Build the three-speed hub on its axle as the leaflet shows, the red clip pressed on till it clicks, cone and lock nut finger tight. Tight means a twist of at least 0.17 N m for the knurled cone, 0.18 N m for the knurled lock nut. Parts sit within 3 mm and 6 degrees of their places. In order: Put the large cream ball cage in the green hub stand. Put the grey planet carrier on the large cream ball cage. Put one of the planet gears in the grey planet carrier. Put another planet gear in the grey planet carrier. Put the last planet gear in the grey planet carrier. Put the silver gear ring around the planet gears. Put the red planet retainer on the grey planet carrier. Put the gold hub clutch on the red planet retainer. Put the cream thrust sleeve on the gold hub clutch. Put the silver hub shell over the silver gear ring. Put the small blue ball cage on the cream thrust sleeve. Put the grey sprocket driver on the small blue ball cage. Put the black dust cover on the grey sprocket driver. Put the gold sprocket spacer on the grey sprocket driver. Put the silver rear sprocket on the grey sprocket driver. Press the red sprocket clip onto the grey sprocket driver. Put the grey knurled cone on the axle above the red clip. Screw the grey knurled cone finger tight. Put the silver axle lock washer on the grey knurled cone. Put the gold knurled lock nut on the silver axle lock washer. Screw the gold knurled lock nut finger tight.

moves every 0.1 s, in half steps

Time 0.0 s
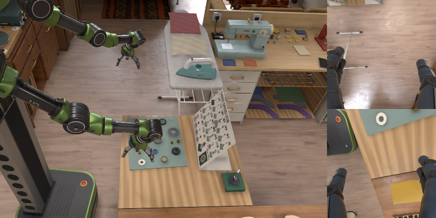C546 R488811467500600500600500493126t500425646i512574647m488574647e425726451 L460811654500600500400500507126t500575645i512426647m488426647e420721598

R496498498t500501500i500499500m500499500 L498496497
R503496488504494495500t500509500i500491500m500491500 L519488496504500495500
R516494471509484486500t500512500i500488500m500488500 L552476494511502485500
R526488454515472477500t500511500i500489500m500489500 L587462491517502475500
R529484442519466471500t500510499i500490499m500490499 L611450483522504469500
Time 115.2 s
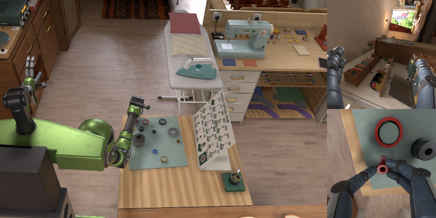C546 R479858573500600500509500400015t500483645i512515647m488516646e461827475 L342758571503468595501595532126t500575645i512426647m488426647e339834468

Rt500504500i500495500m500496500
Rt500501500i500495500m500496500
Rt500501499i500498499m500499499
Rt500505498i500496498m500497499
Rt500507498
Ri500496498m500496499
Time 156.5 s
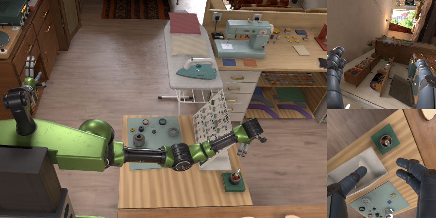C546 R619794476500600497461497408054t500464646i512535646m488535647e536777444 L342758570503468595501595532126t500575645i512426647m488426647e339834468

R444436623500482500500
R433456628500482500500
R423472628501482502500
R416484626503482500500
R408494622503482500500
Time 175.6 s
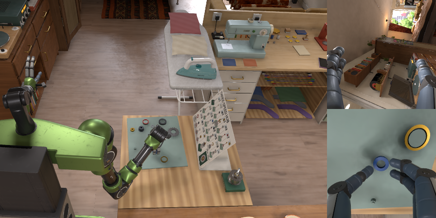C546 R511855513500600500515500401029t500477646i512523646m488523646e461840440 L342758571503468595501595532126t500575645i512426647m488426647e339834468

R499506498
R500512500
R502514499
R502514499
R499510498
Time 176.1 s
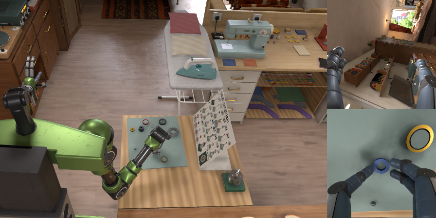C546 R511857513500600500515500401029t500477646i512523646m488523646e461840440 L342758571503468595501595532126t500575645i512426647m488426647e339834468

R499506498
hold
hold
Rt500505500i500496500m500496500
Rt500506500
Rt500506500i500495500m500495500
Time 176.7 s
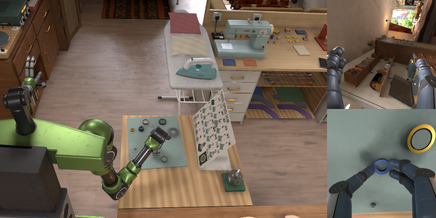C546 R511858513500600500515500401023t500480646i512520646m488520646e460840439 L342758571503468595501595532126t500575645i512426647m488426647e339834468

Rt500506500i500496500m500495500
Rt500501500i500495500
Ri500495500m500501500
Ri500495500
Rt500505498i500498499m500498499
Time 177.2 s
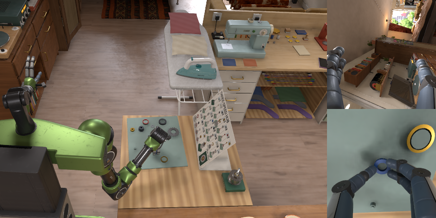C546 R511858513500600500515500401018t500482646i512516647m488518647e460840439 L342758571503468595501595532126t500575645i512426647m488426647e339834468

Rt500507498i500498499m500496499
hold
Rt500503499i500499499
Ri500498499
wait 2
R499490498
R500478497
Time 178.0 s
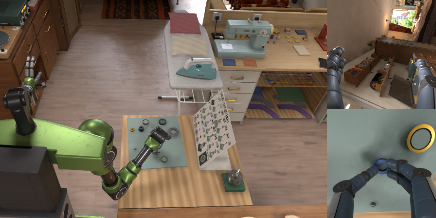C546 R511858513500600500515500401014t500486645i512516646m488517646e460840439 L342758571503468595501595532126t500575645i512426647m488426647e339834468

R501462494500502500500
R505450486500506500500
R514440468500510500500
R524434445500514500500
R544430421500518500500
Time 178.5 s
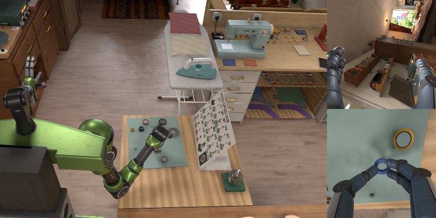C546 R513848508500600500510500401014t500486645i512516646m488517646e463840441 L342758571503468595501595532126t500575645i512426647m488426647e339834468

R560432402500522500500
R574436391500526500500
R585442389500528500500
R593448390500528500500
R601450394499530498500
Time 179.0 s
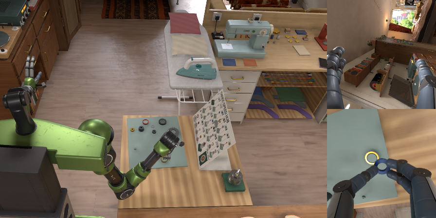C546 R528836489500600501493501400014t500486645i512516646m488516646e470838439 L342758571503468595501595532126t500575645i512426647m488426647e339834468

R608454401497530500500
R615456406497530500500
R621458414497526500500
R626460418499524498500
R630460427499520498500
